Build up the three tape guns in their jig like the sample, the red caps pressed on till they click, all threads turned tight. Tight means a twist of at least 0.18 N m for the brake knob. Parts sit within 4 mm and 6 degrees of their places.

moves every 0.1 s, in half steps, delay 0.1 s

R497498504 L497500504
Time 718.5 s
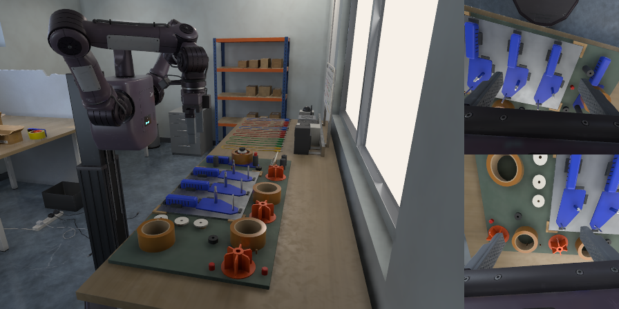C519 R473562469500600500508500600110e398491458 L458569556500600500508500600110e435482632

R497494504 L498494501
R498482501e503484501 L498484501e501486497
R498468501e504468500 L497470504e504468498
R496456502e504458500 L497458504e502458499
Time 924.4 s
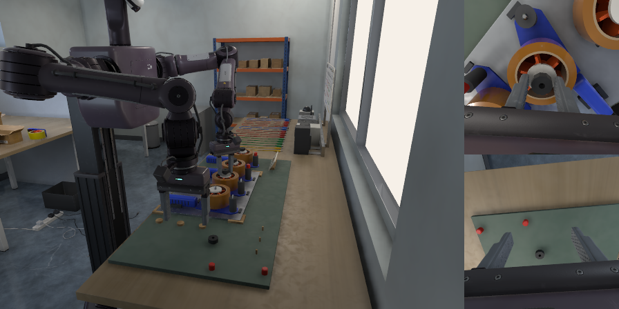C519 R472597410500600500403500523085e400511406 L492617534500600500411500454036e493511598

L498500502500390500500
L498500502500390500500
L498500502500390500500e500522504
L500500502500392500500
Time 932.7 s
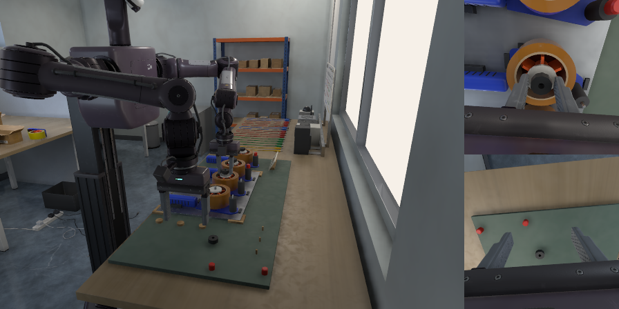C519 R472597410500600500403500523085e400510406 L492617534500600500599500485036e493521602

L500500504500392500500
L498500502500390500500e502502494
L498498502500398500500e502492494
L498498502500438500500
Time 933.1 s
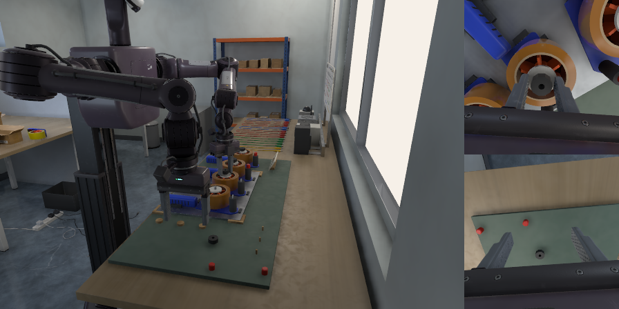C519 R472597410500600500403500523085e400511406 L492618534500600500578500563036e493522603

L498498502498478500500
hold
L498500502500502500484
hold
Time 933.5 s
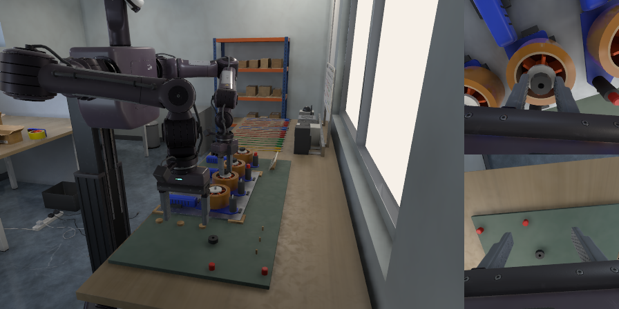C519 R472597410500600500403500523085e400511406 L492617534500600500565500576036e493521603

L498498502500500500500
L498498502
hold
hold
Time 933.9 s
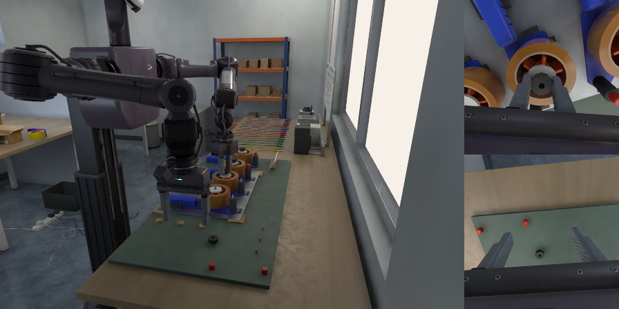C519 R472597410500600500403500523085e400511406 L492617534500600500565500576028e493521603

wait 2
L498500502500546500500
L498500502500594500500e504480492
L498500502500608500500
L498500502500608500500
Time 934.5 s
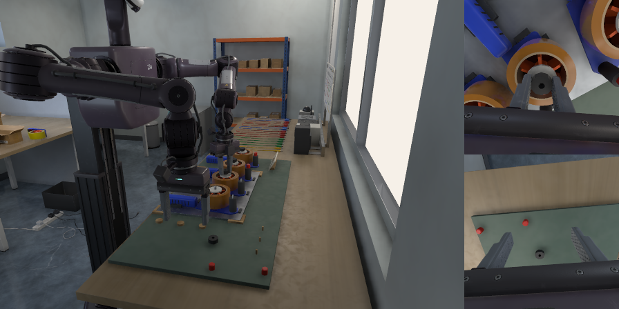C519 R472597410500600500403500523085e400511406 L492617534500600500587500549028e494519602

L498500502500610500500e502472488
L498500502500610500500
L498500502500608500500
L498500502500608500500e500474488
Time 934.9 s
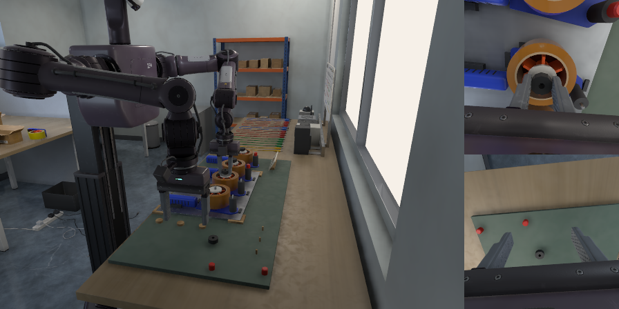C519 R472597410500600500403500523085e400510406 L492617534500600500595500468028e494513599

L498500502500610500500
L498500502500610498500
L500500502500610498500e497472482
L500500502500610500500
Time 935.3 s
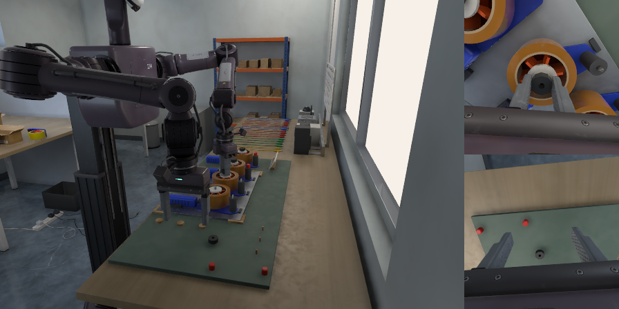C519 R472597410500600500403500523085e400511406 L492618534500600500540500408028e493508597

L500500502500610500500
L500500502500608500500e495470478
L500500502498608500500e498488490
L500500502498610500500
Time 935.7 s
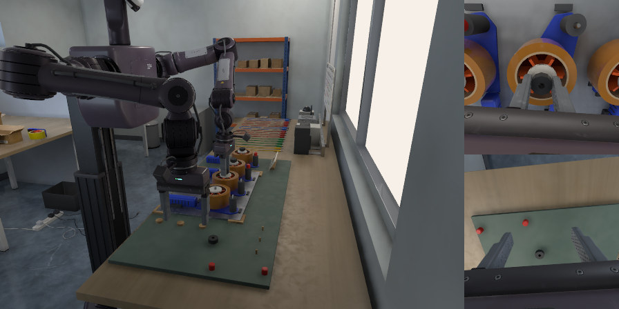C519 R472597410500600500403500523085e400511406 L492618534500600500468500405028e492501592

L498500502498610500500e500500498
L498500502498610500500e500504500
L498500502500608500500e502506502
L498500502500604500500
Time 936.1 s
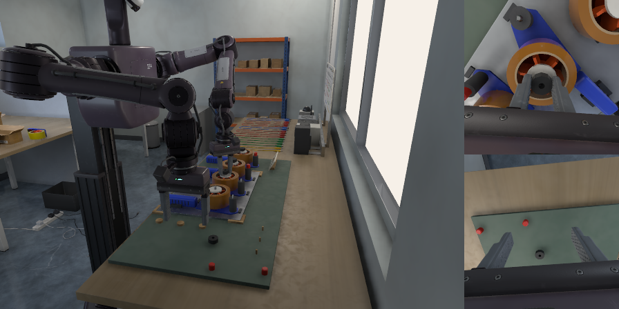C519 R472597410500600500403500523085e400511406 L492618534500600500405500470028e492501592

L498500502498578500500e500500498
L498500502500550500500e502510504
L498500502500538500500
L498500502498536500500
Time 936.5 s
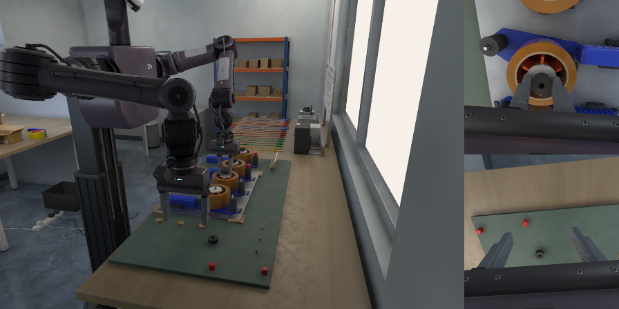C519 R472597410500600500403500523085e400511406 L492618534500600500404500529028e492501592

L498500502500536500500
L498500502500542500500e500498494
L498500502500568500500e502506502
L498500502500594500500
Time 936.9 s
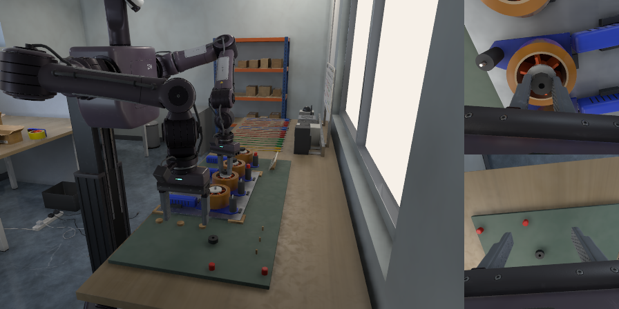C519 R472597410500600500403500523085e400511406 L492618534500600500415500552028e492500592

L498500502498606500500
L498500502500602500510
L498500502500564498508
hold
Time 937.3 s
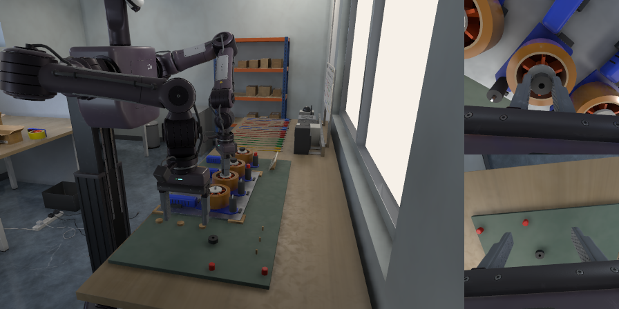C519 R472597410500600500403500523085e400511406 L492618534500600500478500597028e491497589

hold
hold
hold
hold
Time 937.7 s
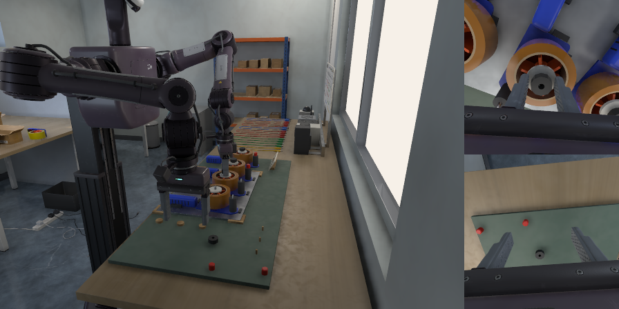C519 R472597410500600500403500523085e400511406 L492618534500600500487500599036e491496589

hold
L498498502500454500500
L498498502500408500500
L500500502500392500500
L500500502498390500500
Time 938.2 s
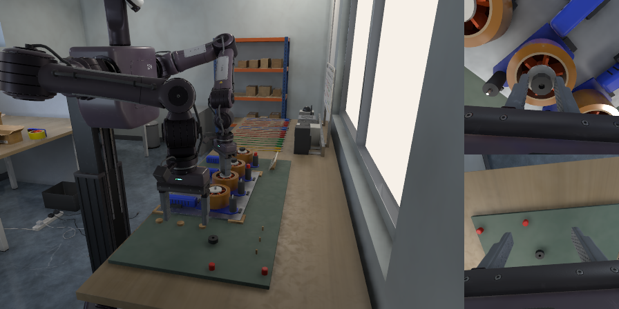C519 R472597410500600500403500523085e400511406 L492618534500600500445500584036e492499591

L498498502498390500500
L496498502500392500500e504524512
L498500502500392500500
L498500502500390500500
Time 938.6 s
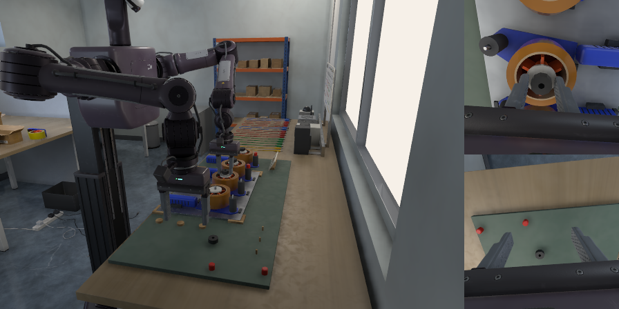C519 R472597410500600500403500523085e400511406 L492618534500600500401500515036e493505595

L498500504500390500500
L500498502500390500500
L500498502500392500500e502524508
L498500502500392500500
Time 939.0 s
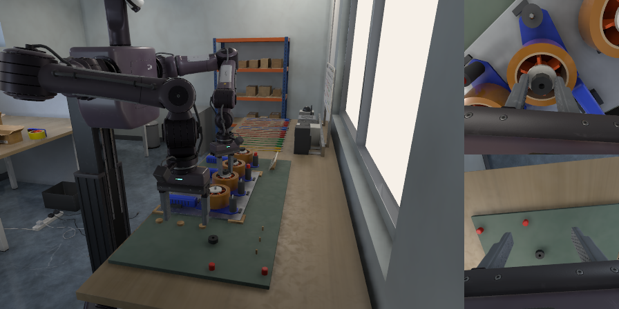C519 R472597410500600500403500523085e400511406 L492618534500600500423500436036e494512599

L498500502500390500500
L498500502500390500500e500522508
L498498502500390500500
L498498502500392500500
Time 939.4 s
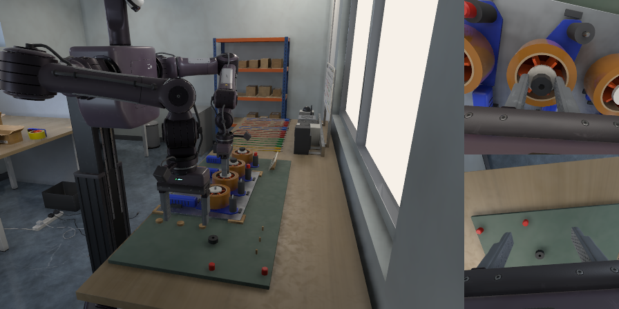C519 R472597410500600500403500523085e400511406 L492618534500600500496500400036e494517601

L498498502500392500500
L498500502500390500500e500512500
L498500502500390500500e502496494
L498498502500392500500
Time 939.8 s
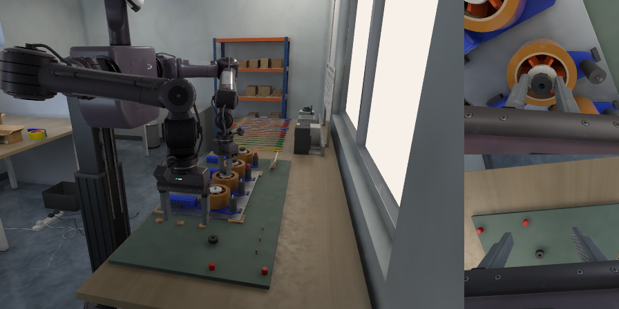C519 R472597410500600500403500523085e400511406 L492618534500600500572500430036e493522603

L498498502500392500500e500504500
L498500504500392500500e502496494
Re508494502 L498500502500392500500
L498500502500398500500e502498494
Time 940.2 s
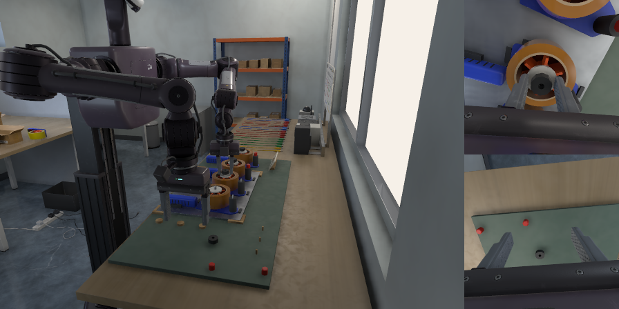C519 R472597410500600500403500523085e400511406 L492618534500600500600500495036e493521603

L500498502500436500500
hold
hold
L498498502498500500483
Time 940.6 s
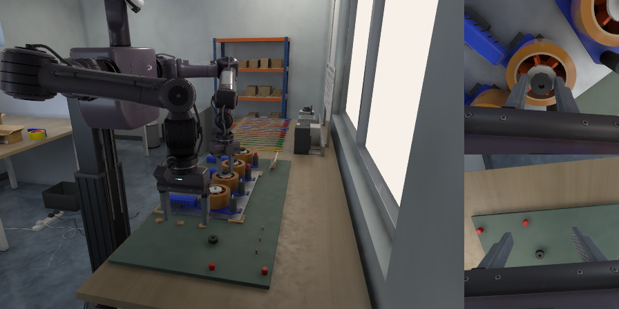C519 R472597410500600500403500523085e400511406 L492618534500600500590500543036e493521602

hold
hold
L498500502
hold
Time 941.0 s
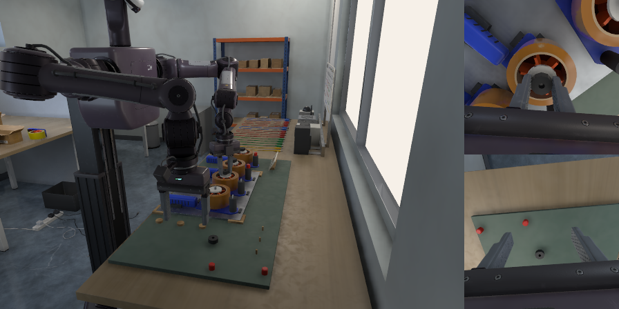C519 R472597410500600500403500523085e400511406 L492618534500600499590500543028e493521603

hold
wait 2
L498500502500544500500e502484488
L498500502500590500500
L498500502500604500500
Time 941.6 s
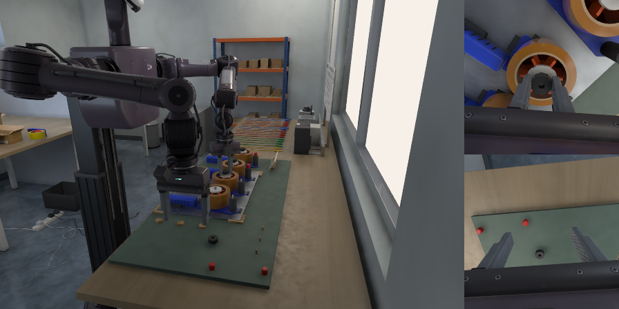C519 R472597410500600500403500523085e400511406 L492618534500600500598500521028e493520602

L498500502500604498500
L498500502500604498500e502476486
Re504502500 L498500502500604500500
L498500504500604500500e499474484
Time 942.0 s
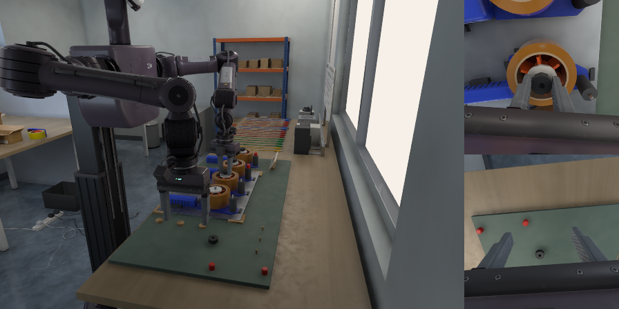C519 R472597410500600500403500523085e400510406 L492618534500600500583500445028e494515600

L500500504500604498500
L500500504500606498500
L500500502498604498500e497474482
L500500502498604498500
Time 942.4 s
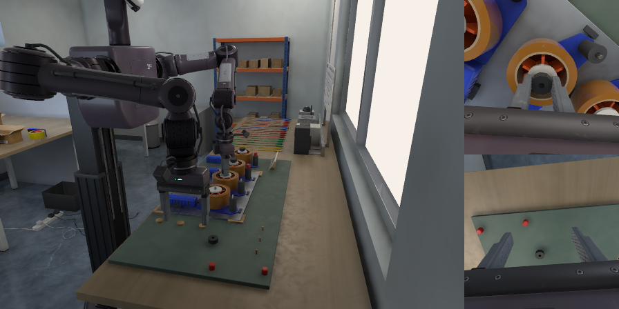C519 R472597410500600500403500523085e400511406 L492618534499600500528500404027e493510597

L500500502500604498500
L500500502498604498500
L500500502498604500500e495472480
L500500502498604498500e498484486
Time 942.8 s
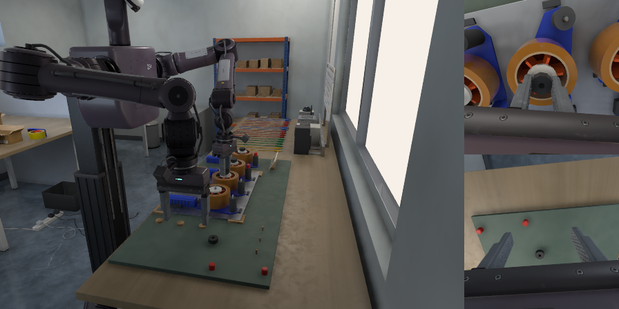C519 R472597410500600500403500523085e400511406 L492618534500600500442500418027e493504594

L500500502498604498500
L500500502498604500500e500502498
L498500502498598500500e500504502
L498500502498560500500
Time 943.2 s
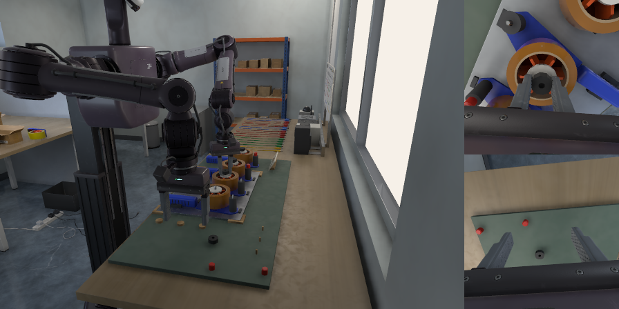C519 R472597410500600500403500523085e400510406 L492618534500600500401500484027e492501592

L498500502500520500500
L498500502500504500500
hold
hold
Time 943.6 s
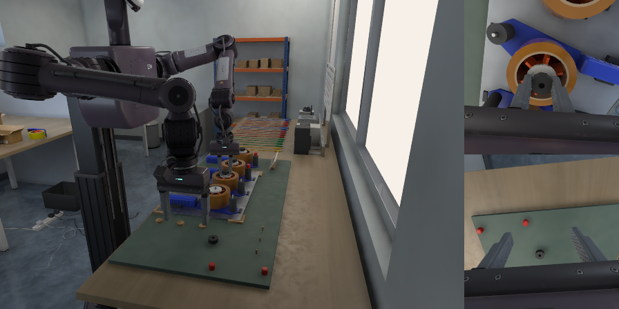C519 R472597410500600500403500523085e400511406 L492618534500600500400500502027e492500592

L498500502500516500500
L498500502500530500500e502508502
L498500502500536500500e504516508
L498500502500536500500
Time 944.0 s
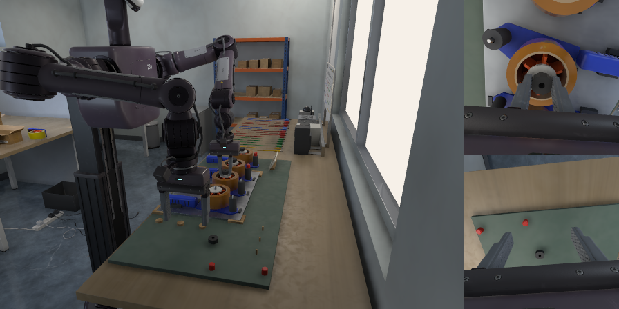C519 R472597410500600500403500523085e400511406 L492618534500600500401500516027e492500592

L498500502500538500500
L498500502500538500500
L498500502500538500500
L498500502500536500500e502504502
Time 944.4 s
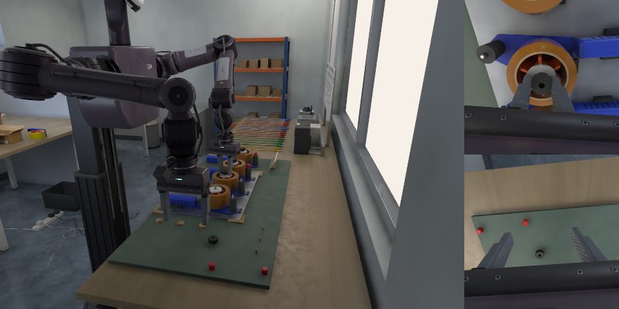C519 R472597410500600500403500523085e400511406 L492618534500600500409500543027e492500592

L498500504500522500500
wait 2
L498500504500502500510
L498500504500502500509
hold
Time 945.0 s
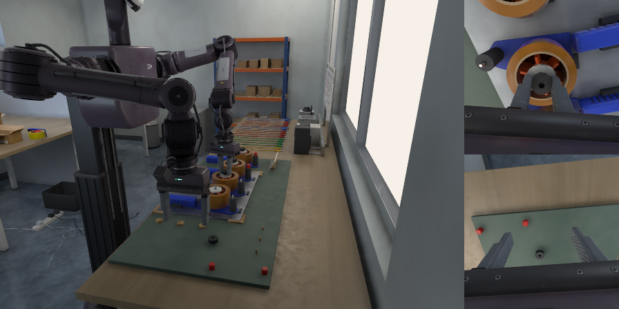C519 R472597410500600500403500523085e400511406 L492618534500600500416500554027e492501592

hold
hold
hold
hold
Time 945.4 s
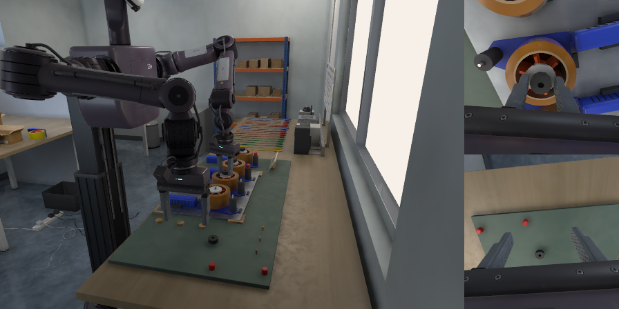C519 R472597410500600500403500523085e400511406 L492618534500600500416500554036e492501592

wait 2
R505506518500482500462 L498480502
R511518538500462500500 L500460506
R518528555500444500500 L507448524500492500500
R524536569500430500500 L516444545500484500500
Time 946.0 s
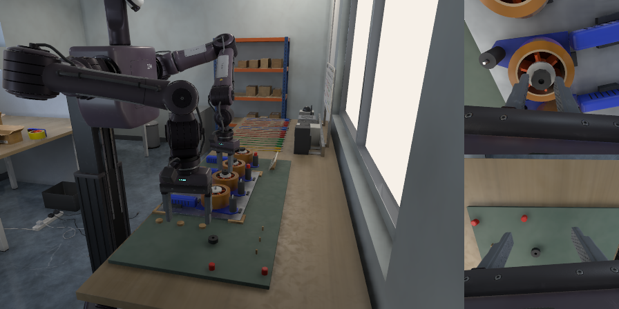C519 R473598412500600500401500514085e402510406 L492615534500600500416500554036e491498594

R529542581500426498500 L524454567498478500500
R529544585500426498500e569492520 L531470585500472500500e481508593
R527544579500424500500 L535478593500470500500e478528601
R526542569500424500500e563514522 L535480595500468502500e471528593
